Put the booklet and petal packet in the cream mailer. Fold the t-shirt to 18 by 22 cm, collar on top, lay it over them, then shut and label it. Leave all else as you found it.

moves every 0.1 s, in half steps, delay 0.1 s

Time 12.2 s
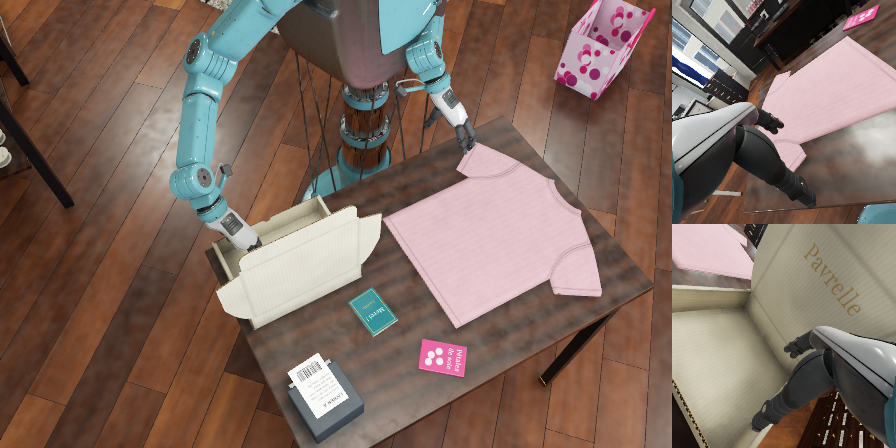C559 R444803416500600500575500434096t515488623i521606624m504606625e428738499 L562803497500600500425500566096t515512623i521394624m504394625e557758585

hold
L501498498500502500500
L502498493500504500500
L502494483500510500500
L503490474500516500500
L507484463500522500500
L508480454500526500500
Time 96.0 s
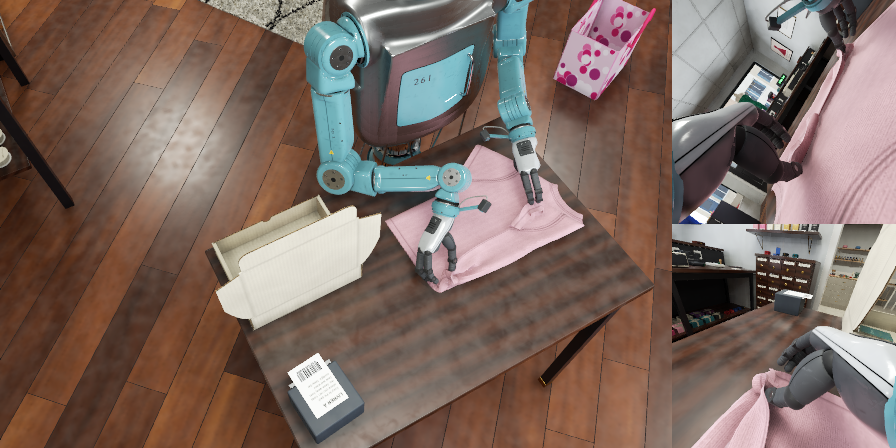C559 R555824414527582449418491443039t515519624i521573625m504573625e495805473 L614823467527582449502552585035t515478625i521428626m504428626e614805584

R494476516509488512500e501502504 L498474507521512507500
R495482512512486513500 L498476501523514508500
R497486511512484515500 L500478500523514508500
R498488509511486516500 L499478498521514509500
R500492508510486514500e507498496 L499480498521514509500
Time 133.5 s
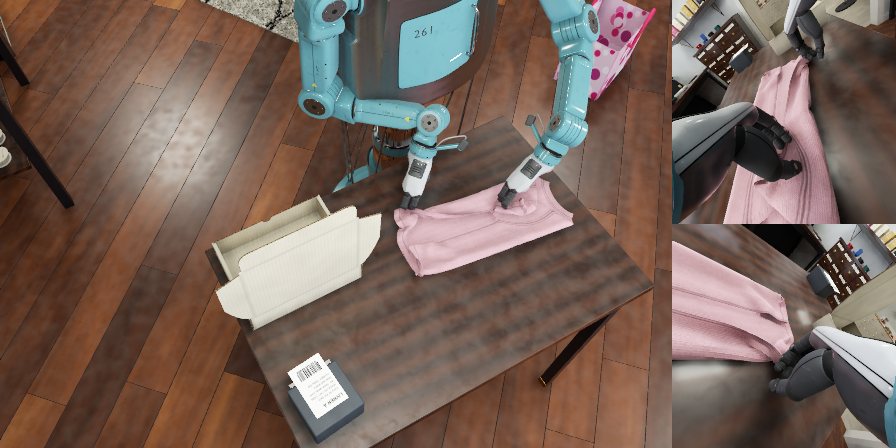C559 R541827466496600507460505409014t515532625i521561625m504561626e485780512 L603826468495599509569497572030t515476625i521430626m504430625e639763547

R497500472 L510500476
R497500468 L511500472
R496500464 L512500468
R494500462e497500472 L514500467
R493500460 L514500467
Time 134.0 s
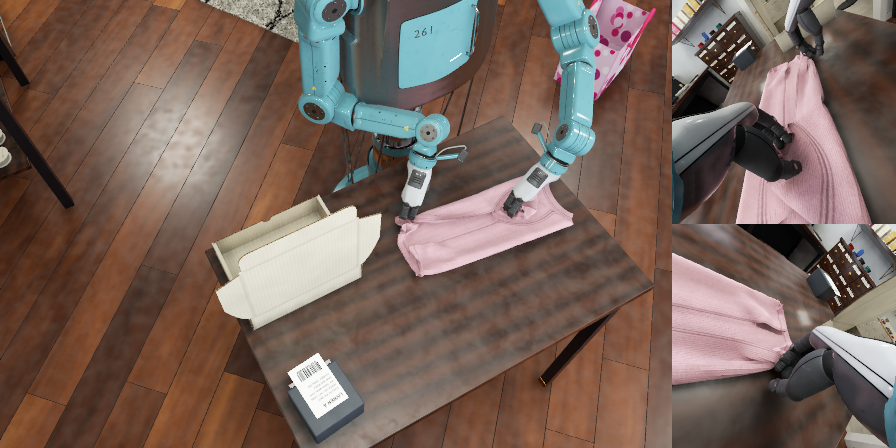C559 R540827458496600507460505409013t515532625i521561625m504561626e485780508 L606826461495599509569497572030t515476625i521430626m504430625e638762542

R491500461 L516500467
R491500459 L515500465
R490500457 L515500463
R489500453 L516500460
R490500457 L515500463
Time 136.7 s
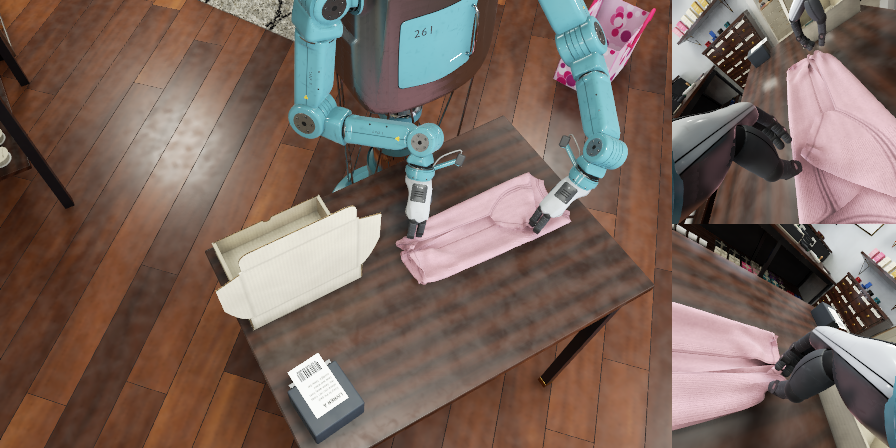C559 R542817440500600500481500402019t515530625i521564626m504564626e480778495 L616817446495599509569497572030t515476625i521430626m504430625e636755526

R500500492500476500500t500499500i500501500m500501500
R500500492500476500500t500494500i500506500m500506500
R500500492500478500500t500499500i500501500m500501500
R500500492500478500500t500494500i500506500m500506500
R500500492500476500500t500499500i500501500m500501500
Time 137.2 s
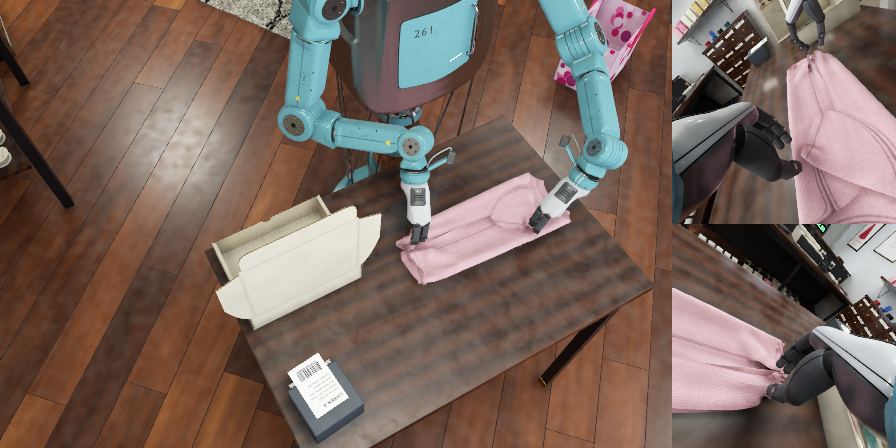C559 R542817438500600500501500400030t515524625i521569626m504570626e474777492 L616817446495599509569497572030t515476625i521430626m504430625e636755526

R499500490502476499500t500494500i500506500m500506500
R499500490502476499500t500499500i500500499m500501500
R499500490500476500500t500494500i500506500m500506500
R500504492500476500500t500499500i500501500m500500499
R499510490499476498500t500494500i500506500m500506500
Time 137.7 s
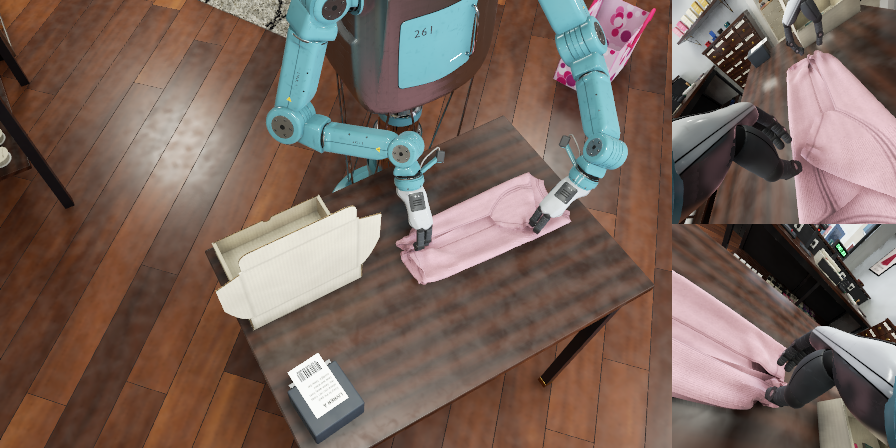C559 R541817436500600500523500403038t515520625i521573625m504574626e468774487 L616817446495599509569497572030t515476625i521430626m504430625e636755526

R499516490499478498500t500499500i500501500m500501500
R500522492498482501500t501493500i500506500m500506500
R501528496500486500500t501493500i500507500m500507500
R499532498499492498500m500506500e493496496
R500534500
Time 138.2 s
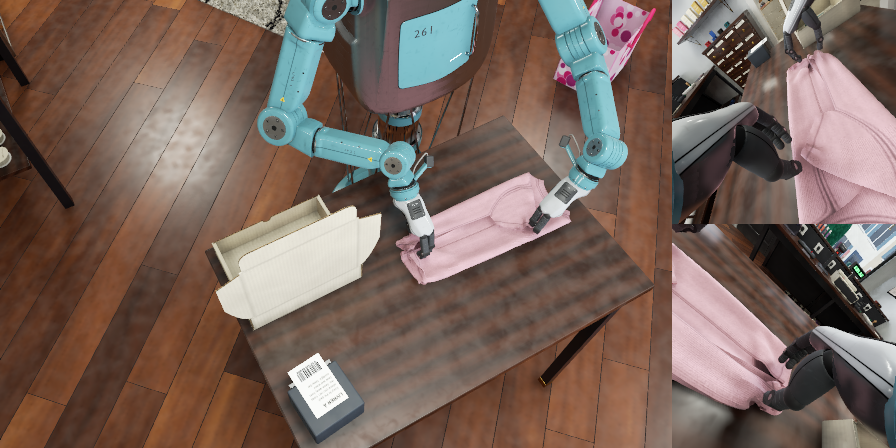C559 R542822434500600500541500409052t515513625i521581626m504581625e464772484 L616817446495599509569497572030t515476625i521430626m504430625e636755526

R500528500500500500500
R501518502
R500508500
hold
hold
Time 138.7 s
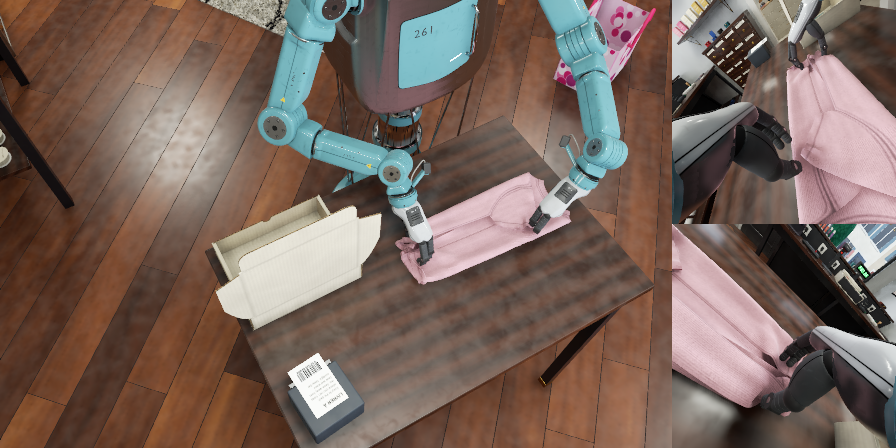C559 R542828434500600500542500409059t515510625i521584626m504584625e464772485 L616817446495599509569497572030t515476625i521430626m504430625e636755526

R500500500t500498500i500501500m500501500
R500502500
R500504500
R500504500m500501500
R500504500
R500506500
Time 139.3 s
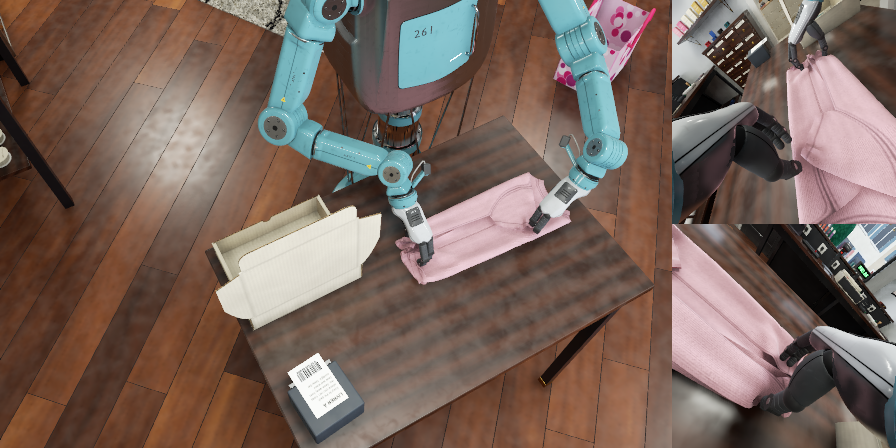C559 R542829434500600499542499409061t515508625i521585626m504585625e464772485 L616817446495599509569497572030t515476625i521430626m504430625e636755526

hold
Rm500501500
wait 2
R499504502t500497499i500504499m500504500
Rm500505500
R497504505t500495499i500506499m500507500
Rt500497500i500505500m500506500
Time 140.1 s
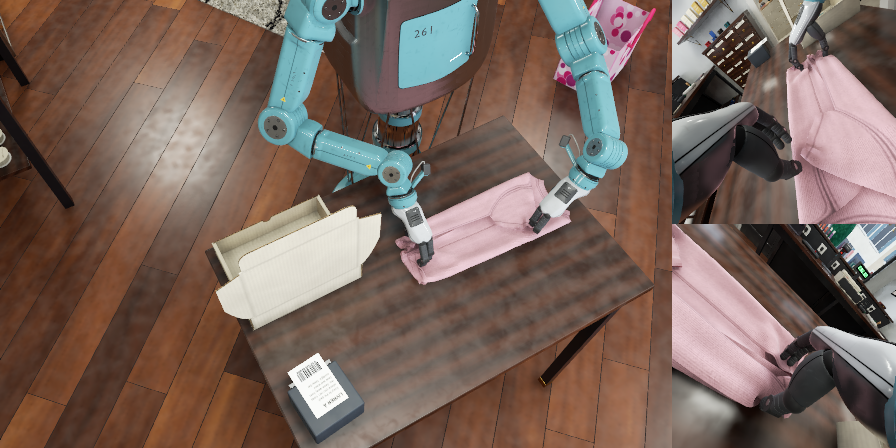C559 R541829434500600499542499409065t515506624i521587625m504587625e464772485 L616817446495599509569497572030t515476625i521430626m504430625e636755526

R497504505t500497500i500506500m500507500
Rt500498501m500506501
R497504505t500497501i500505500m501507501
R497504505
Rt500497500i499504500m501506500
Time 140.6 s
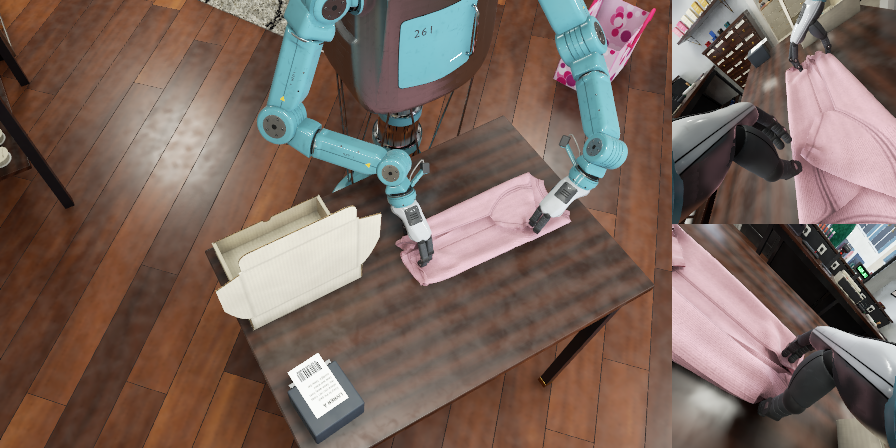C559 R541829435501600499542499409077t515502624i521594625m504594625e463772486 L616817446495599509569497572030t515476625i521430626m504430625e636755526

R497504503
R497504505t500496500i500504500m500505500
R497504505i500503500
Rt500496500i500504500m500505501
R497506503i500502500
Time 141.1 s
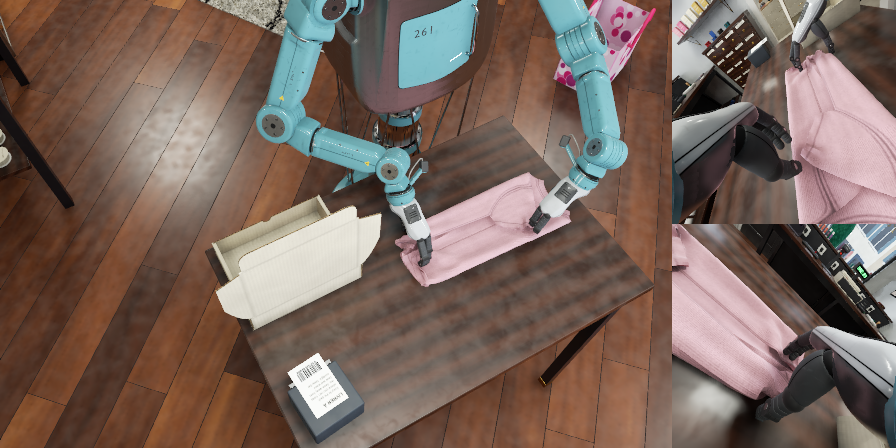C559 R541829436501600499542499409088t515497625i521600625m505600625e463772487 L616817446495599509569497572030t515476625i521430626m504430625e636755526

R497506505t500497500i500503500m500505500
R497504505
R497504505t500497499i500503499m499504500
R497504505i500501499
Rm499501500
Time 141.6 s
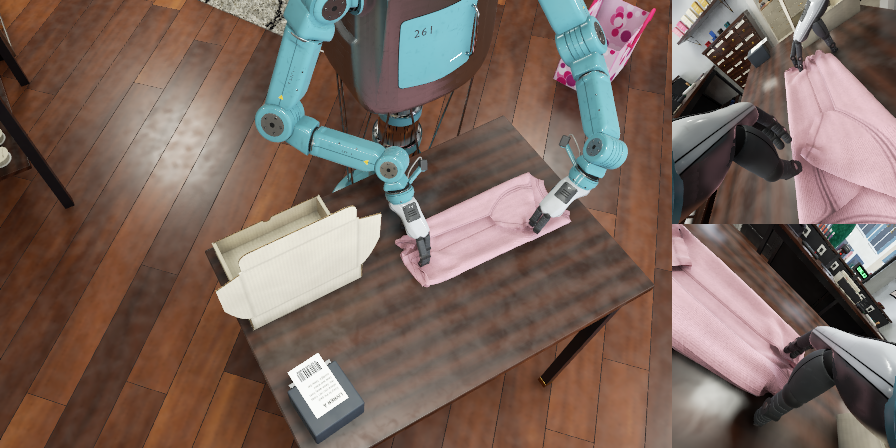C559 R540829437501600499542498409096t515493624i521604625m504606625e462772488 L616817446495599509569497572030t515476625i521430626m504430625e636755526

R498506501m500499500
R498506501
Ri501503499m500498500
Rm500497500
Rm500496501
hold
R498504501m500495501
R498502501i500502499m500494501
R498496501t500504501i500501500m500498501
R498490501t500502501i500499500m500496501
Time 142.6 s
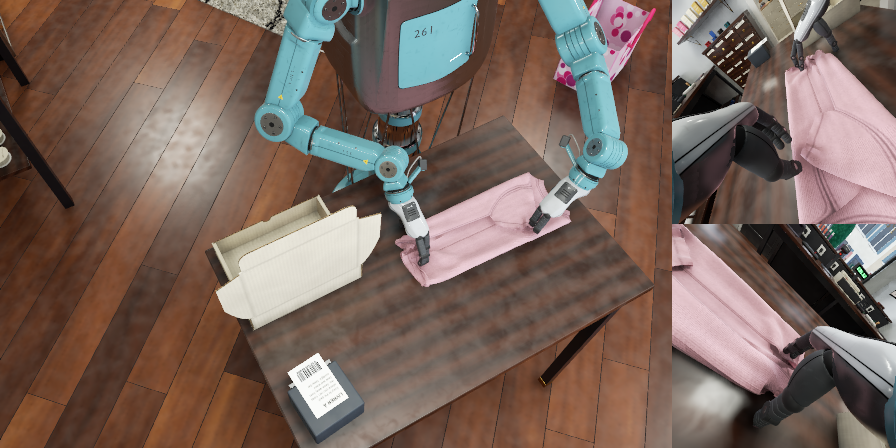C559 R540829437501600498542498409096t515491624i521603625m504604625e462772488 L616817446495599509569497572030t515476625i521430626m504430625e636755526

R500486500t500503501i500497500m500495500
R500480500500500500500m500496500
R499476498t500504500i500495500m500496500
R499478496t500503501i500498501m500499500
R501482496t500512502i500493501m500496500
